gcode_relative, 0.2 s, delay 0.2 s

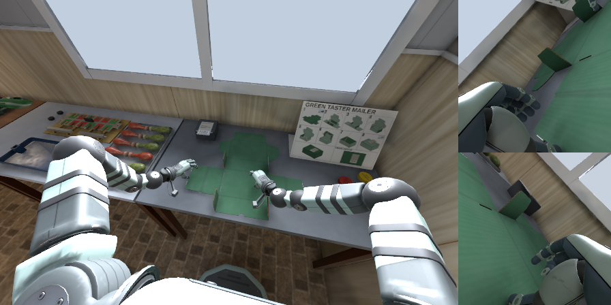R 548 -14 27, 35 22 -91, 77 49 41, 31, tips 12 9 104, 12 70 105, 5 37 62, -8 34 56. L 528 290 35, 38 -20 -91, -81 41 -42, 51, tips 11 -7 105, 18 -70 106, 4 -70 105, -10 -70 102. Base. Camera 131 18 697, 64 13 -76, 21 -98 0

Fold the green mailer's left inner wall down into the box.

T1 G91 G1 X0.0 Y0.0 Z0.0 A0.0 B0.0 C0.0 S33.1
T2 G91 G1 X-0.5 Y-12.3 Z17.4 A0.0 B0.0 C0.0 S35.9
T2 M100 (thumb) 1.0 -1.6 -0.2
